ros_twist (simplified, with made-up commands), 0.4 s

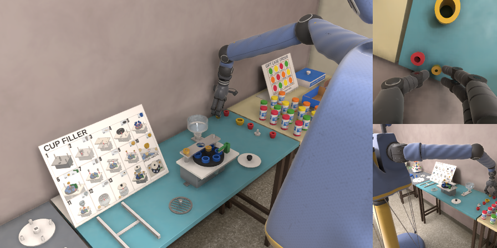R 948 -570 45, 14 0 -99, -34 94 -5, 27, tips 0 -25 176, 15 25 178, -15 25 178. Base. Camera -128 696 961, 62 -59 -52, -69 -72 -1

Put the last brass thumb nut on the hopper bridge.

twist: {linear: {x: 0.001, y: 0.000, z: -0.048}, angular: {x: 0.00, y: 0.00, z: 0.00}}
gripper: {position: 0.030}
thumb: {thumb_x: 0.000, thumb_y: -0.008, thumb_z: 0.003}
index: {index_x: 0.000, index_y: 0.003, index_z: 0.003}
middle: {middle_x: 0.000, middle_y: 0.003, middle_z: 0.003}
cmd_vel: {linear: {x: 0.000, y: 0.000}, angular: {z: 0.000}}
